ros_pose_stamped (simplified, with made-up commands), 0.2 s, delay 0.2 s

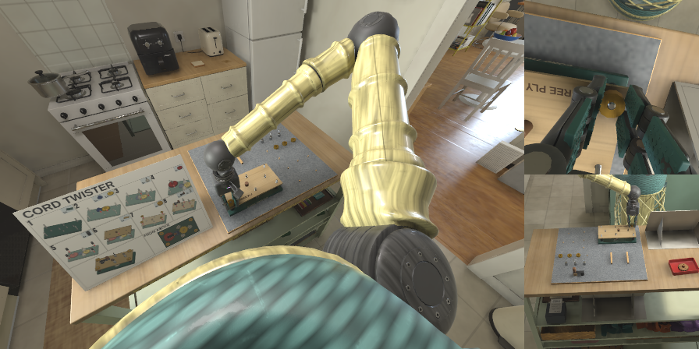R 492 -176 989, 0 0 -100, 21 98 0, 23. Base. Head -36 50. Camera 113 -46 1593, 52 -38 -76, -59 -81 0
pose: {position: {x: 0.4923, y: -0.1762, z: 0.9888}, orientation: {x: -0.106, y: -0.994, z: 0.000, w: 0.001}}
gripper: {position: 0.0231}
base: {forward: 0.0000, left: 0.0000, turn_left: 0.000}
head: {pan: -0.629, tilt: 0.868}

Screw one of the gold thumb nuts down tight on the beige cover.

pose: {position: {x: 0.4924, y: -0.1766, z: 0.9885}, orientation: {x: -0.496, y: -0.868, z: 0.000, w: 0.001}}
gripper: {position: 0.0000}
